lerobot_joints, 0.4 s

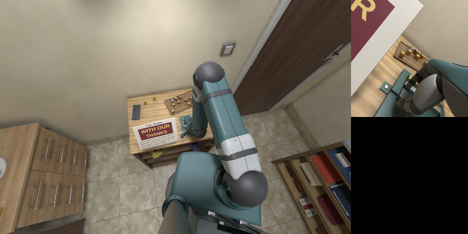R joints -29 69 127 -57 5, 399 212 42, 4 9 -100, 90 42 7, 16, tips 15 25 124, 15 67 125, 7 45 64. Torso joints 879. Base. Head 14 63. Camera 1 188 950, 44 11 -89, 24 -97 0
{"j1.pos": -29.4, "j2.pos": 68.6, "j3.pos": 127.2, "j4.pos": -57.2, "j5.pos": 5.4, "grip.pos": 16, "thumb_x.pos": 15.5, "thumb_y.pos": 25.1, "thumb_z.pos": 124.5, "index_x.pos": 15.3, "index_y.pos": 66.5, "index_z.pos": 125.3, "middle_x.pos": 6.6, "middle_y.pos": 44.7, "middle_z.pos": 63.8, "t1.pos": 878.8, "forward.pos": 0.0, "left.pos": 0.0, "turn_left.pos": 0.0, "pan.pos": 14.0, "tilt.pos": 63.3}

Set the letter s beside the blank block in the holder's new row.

{"j1.pos": -29.1, "j2.pos": 62.8, "j3.pos": 121.8, "j4.pos": -43.9, "j5.pos": 13.3, "grip.pos": 15, "thumb_x.pos": 15.4, "thumb_y.pos": 25.2, "thumb_z.pos": 124.4, "index_x.pos": 15.3, "index_y.pos": 67.9, "index_z.pos": 125.5, "middle_x.pos": 6.6, "middle_y.pos": 43.0, "middle_z.pos": 71.4, "t1.pos": 878.7, "forward.pos": 0.1, "left.pos": 0.0, "turn_left.pos": 0.0, "pan.pos": 13.9, "tilt.pos": 63.2}
